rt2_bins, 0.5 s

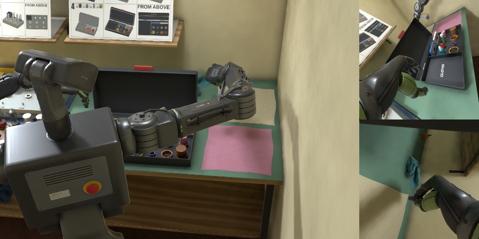R 526 -633 915, 47 -48 -74, 72 69 1, 2, tips 16 36 124, 21 50 124, 4 58 126, -12 49 122, -28 51 110. L 450 -45 990, 2 -17 -98, -19 97 -17, 55, tips 15 -12 124, 21 -82 125, 4 -82 126, -13 -82 122, -28 -85 109. Base. Camera -879 -81 1953, 75 -20 -63, -29 -96 -4

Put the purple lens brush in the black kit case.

0 59 151 141 129 127 177 255 128 128 128 128 128 128 128 128 128 128 128 128 128 128 128 128 128 128 128 128 128 108 128 128 128 128 128 128 128 128 128 128 128 128 128 128 128 128 128 128
